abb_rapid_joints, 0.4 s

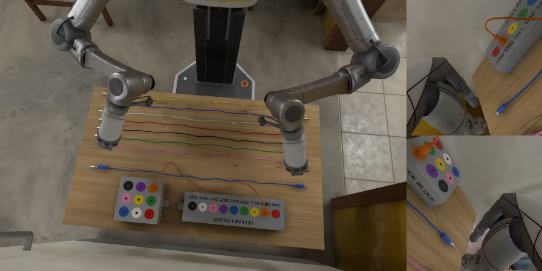R joints 28 47 -45 122 6 -101 47, 582 -321 151, 1 -46 -89, 100 -5 3, 11, tips 15 31 134, 17 70 135, 7 47 80, -11 43 72. L joints 36 51 -57 118 11 -97 58, 602 310 132, 0 45 -89, -100 -6 -3, 9, tips 16 -32 134, 16 -69 135, 7 -47 80, -11 -44 71. Torso joints 831. Base. Camera 829 27 1045, -31 -4 -95, -10 99 -1
T_ROB_R: MoveAbsJ [27.5,46.8,-44.7,122.3,5.9,-101.1,46.9], vmax, fine, tool0;
T_ROB_R: g_MoveTo 11.0;
T_ROB_R: Set_thumb [15.4,31.3,134.3];
T_ROB_R: Set_index [16.7,69.8,135.2];
T_ROB_R: Set_middle [7.1,47.1,79.5];
T_ROB_R: Set_ring [-11.1,43.2,71.6];
T_ROB_L: MoveAbsJ [35.5,51.1,-56.6,118.4,11.1,-96.7,57.8], vmax, fine, tool0;
T_ROB_L: g_MoveTo 9.3;
T_ROB_L: Set_thumb [15.6,-32.4,133.9];
T_ROB_L: Set_index [16.4,-69.0,135.2];
T_ROB_L: Set_middle [6.6,-46.7,80.0];
T_ROB_L: Set_ring [-10.8,-43.5,71.2];
Set_torso [830.7];
Set_base [0.0,0.0,0.0];

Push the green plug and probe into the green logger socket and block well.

T_ROB_R: MoveAbsJ [23.5,49.4,-56.5,118.5,-7.9,-101.3,45.0], vmax, fine, tool0;
T_ROB_R: g_MoveTo 10.5;
T_ROB_R: Set_thumb [15.3,31.1,134.4];
T_ROB_R: Set_index [16.7,69.8,135.9];
T_ROB_R: Set_middle [7.1,46.8,79.3];
T_ROB_R: Set_ring [-11.1,43.2,71.7];
T_ROB_L: MoveAbsJ [33.1,50.7,-68.7,118.9,-1.5,-105.3,55.6], vmax, fine, tool0;
T_ROB_L: Set_thumb [15.3,-31.6,133.8];
T_ROB_L: Set_index [16.3,-68.9,135.1];
T_ROB_L: Set_middle [6.4,-46.9,80.1];
T_ROB_L: Set_ring [-10.8,-43.5,71.4];
Set_base [0.1,0.1,0.0];
